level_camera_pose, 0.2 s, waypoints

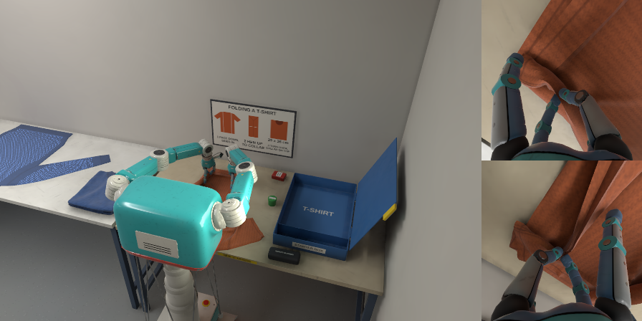R -38 1412 1819, 6 99 16, -95 1 31, 0, tips 0 -7 124, 83 0 119, 0 6 123, -75 0 122. L -195 1411 1866, 5 99 16, 95 0 -32, 0, tips 0 3 123, 75 0 122, 0 -7 125, -76 0 122. Base. Camera 1456, 0 58 82, 100 1 0
R490853705506599516405501531000t500500500i500500500m500500500r500500500 L451853717505599516595500468000t500500500i500500500m500500500r500500500 B500500500

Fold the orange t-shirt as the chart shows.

R488856705507598518405501531000t500532473i502500499m500463463 L453855715506598517595500468001t500472476m500541458 B500500501
